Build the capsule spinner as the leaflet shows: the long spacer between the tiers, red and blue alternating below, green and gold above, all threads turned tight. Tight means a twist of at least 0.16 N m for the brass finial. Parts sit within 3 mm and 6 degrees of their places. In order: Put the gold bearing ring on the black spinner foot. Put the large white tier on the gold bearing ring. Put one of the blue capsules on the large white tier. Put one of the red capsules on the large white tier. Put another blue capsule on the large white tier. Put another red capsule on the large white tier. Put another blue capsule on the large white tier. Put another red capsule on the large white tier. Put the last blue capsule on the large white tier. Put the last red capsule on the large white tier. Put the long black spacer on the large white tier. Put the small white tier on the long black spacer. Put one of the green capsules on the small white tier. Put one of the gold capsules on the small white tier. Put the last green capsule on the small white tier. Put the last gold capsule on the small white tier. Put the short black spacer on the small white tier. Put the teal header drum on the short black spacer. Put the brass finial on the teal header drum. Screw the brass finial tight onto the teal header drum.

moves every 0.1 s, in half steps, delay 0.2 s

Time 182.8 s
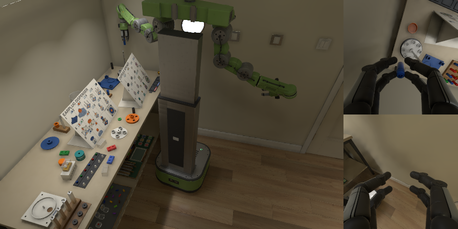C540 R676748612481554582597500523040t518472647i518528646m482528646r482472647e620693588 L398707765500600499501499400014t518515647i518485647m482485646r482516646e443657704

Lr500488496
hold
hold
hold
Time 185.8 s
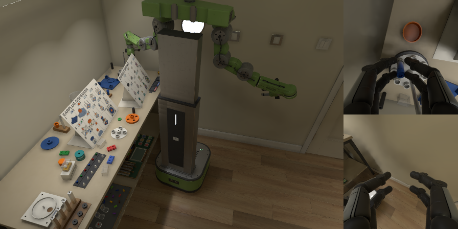C540 R676748612481554582597500523040t518472647i518528646m482528646r482472647e620693588 L407761755500600500503500400014t518515647i518485647m482485646r482515647e452688693

L498516499
L501514498
L499510498t500503500i500497500m500508497r500491497
L501504498t500507500i500493500m500503497r500496497
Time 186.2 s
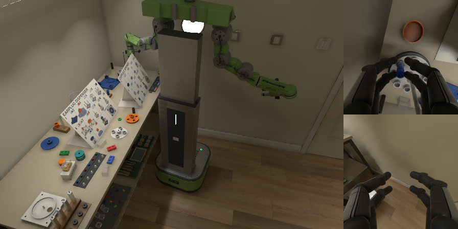C540 R676748612481554582597500523040t518472647i518528646m482528646r482472647e620693588 L407764755500600500503500400014t518515647i518485647m482484647r482515646e451688694

Lm500502497r500497497
Lm500501497r500499498
Lm500501498r500500499
Lm500500499r500501500
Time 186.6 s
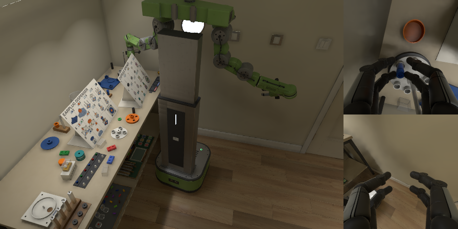C540 R676748612481554582597500523040t518472647i518528646m482528646r482472647e620693588 L407766755500600500503500400026t518521647i518479647m482483645r482515645e452688694

Lm500499500r500502500
Lm500498501r500502500
Lm500497502r500503501
Lm500496502r500504501
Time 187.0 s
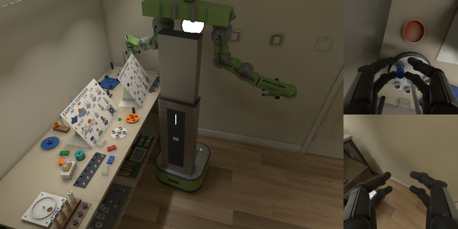C540 R676748612481554582597500523040t518472647i518528646m482528646r482472647e620693588 L407765755500600500503500400027t518522647i518478647m482482644r482517645e452688694

hold
L499498498r500503501
L499492498
L499482498
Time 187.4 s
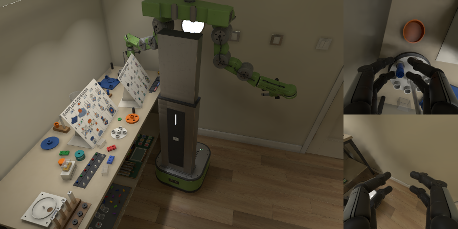C540 R676748612481554582597500523040t518472647i518528646m482528646r482472647e620693588 L407765755500600500503500400028t518522647i518478647m482479646r482521646e452688694

L501462498e504502495
L501444498500498500500e504498495
L500430494500492500500
L501424490500484500500
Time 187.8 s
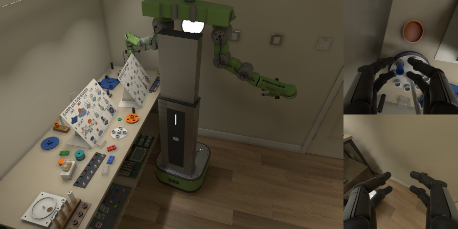C540 R676748612481554582597500523040t518472647i518528646m482528646r482472647e620693588 L407760755500600500503500400028t518522647i518478647m482478646r482522647e452689693

L503420484500476500500
L504420480499468498500
L502422478499464498500
L501422475498462499500
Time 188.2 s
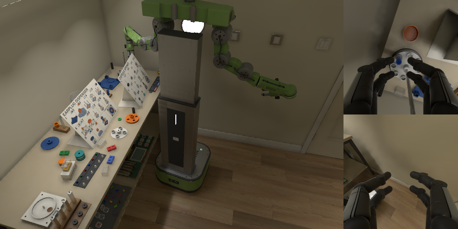C540 R676748612481554582597500523040t518472647i518528646m482528646r482472647e620693588 L408745753499600501516501401028t518522647i518478647m482478646r482522647e454685690

L501422475498462499500
L501420475499462498500
L500422477499462498500
L500426477498464499500
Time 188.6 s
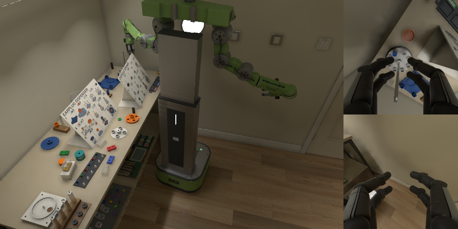C540 R676748612481554582597500523040t518472647i518528646m482528646r482472647e620693588 L408729749499600501541501409028t518522647i518478647m482478646r482522647e454679688

L501442482498472499500
L499462487499482498500
L500480494501490498500
L499492498500496500500
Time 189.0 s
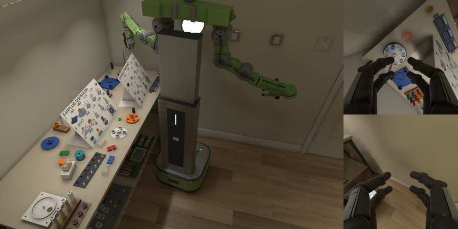C540 R676748612481554582597500523040t518472647i518528646m482528646r482472647e620693588 L409715745499600500561501420028t518522647i518478647m482478646r482522647e455671686

hold
hold
hold
hold
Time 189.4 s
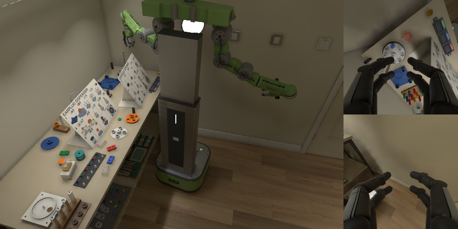C540 R676748612481554582597500523040t518472647i518528646m482528646r482472647e620693588 L409714744500600500563500422028t518522647i518478647m482478646r482522647e455670686

B494501505
B483502513
B469503523
B458505531
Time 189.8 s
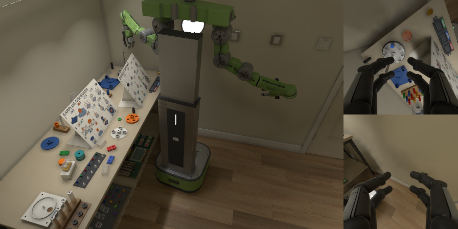C540 R675749613479554582597500525040t518472647i518528646m482528646r482472647e619693587 L406714741499600500564500423028t518522647i518478647m482478646r482522647e452670682

B448506539
B441506544
B437505547
B436506548
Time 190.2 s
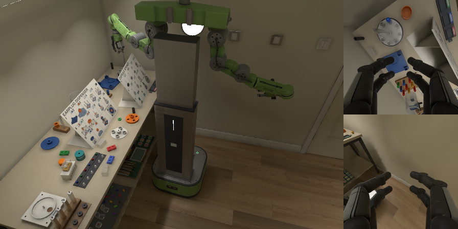C540 R663748609471554579594500535040t518472647i518528646m482528646r482472647e611693579 L381714709500600500572500430028t518522647i518478647m482478646r482522647e435670656

B438506547
B443505544
B450504538
B459504531
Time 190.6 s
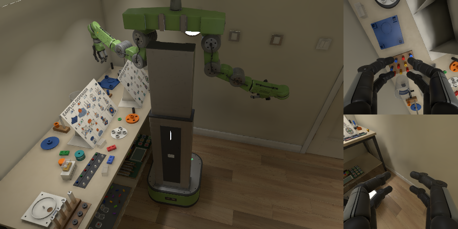C540 R650748605461554575588500547040t518472647i518528646m482528646r482472647e602693568 L357714666500600500580500441028t518522647i518478647m482478646r482522647e417670621

B471504522
B484502512
hold
hold
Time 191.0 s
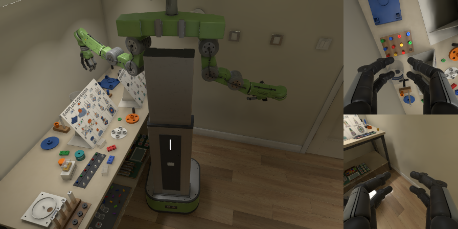C540 R643747601456553572585499553040t518472647i518528646m482528646r482472647e598693562 L347713642500600501584501446028t518522647i518478647m482478646r482522647e410670603

hold
hold
hold
hold
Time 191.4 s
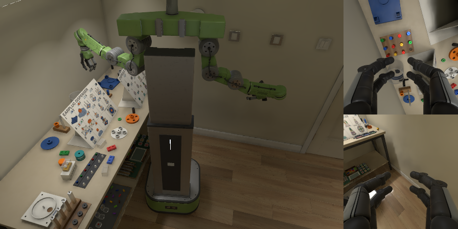C540 R644748603456554571585500553040t518472647i518528646m482528646r482472647e598693562 L348714644500600500584500446028t518522647i518478647m482478646r482522647e410670603

hold
hold
hold
L503516509500494500500
